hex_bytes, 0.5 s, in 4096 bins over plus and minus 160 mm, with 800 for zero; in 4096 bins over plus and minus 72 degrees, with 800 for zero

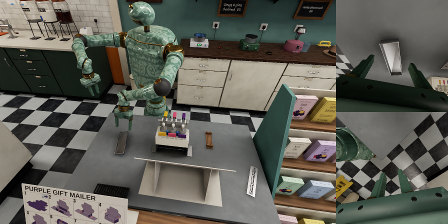R -496 623 918, 1 100 1, -61 1 -80, 30. L -290 773 739, -11 93 -34, 94 -1 -33, 87. Base. Camera 858, 0 66 76, 100 -1 0

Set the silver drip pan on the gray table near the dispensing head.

800800800800800800BA981E77689D7447DB5F835F800800800
